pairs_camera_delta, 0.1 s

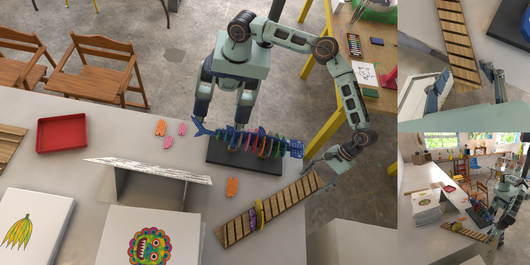R 472 204 1194, -43 66 61, -51 -74 44, 90. Base. Camera 1100, 9 -54 -83

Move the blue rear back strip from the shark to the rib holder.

position x=+2 y=-10 z=-16 rotation rx=-0.1 ry=+0.2 rz=+0.3 | base forward=+0 left=+0 turn_left=+0.0
